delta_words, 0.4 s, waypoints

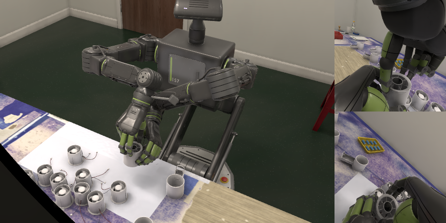R -93 774 846, -6 100 -3, -48 -6 -87, 51, tips 15 14 125, 25 79 126, 6 80 126, -10 42 56, -22 42 51. L -92 820 847, -61 57 -56, -58 17 80, 50, tips 26 -13 124, 21 -80 126, 5 -77 126, -13 -67 120, -28 -68 109. Camera 941, 1 60 80, 100 -2 0

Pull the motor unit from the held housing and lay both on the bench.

R left 1 down 14 near 2 tipnear 1 close 15t505550481i496472493m500473490r500499501l501500500 L right 2 down 14 near 1 tipaway 1 tipright 1 close 14t495446479i500533491m500521494r500503499l500500500
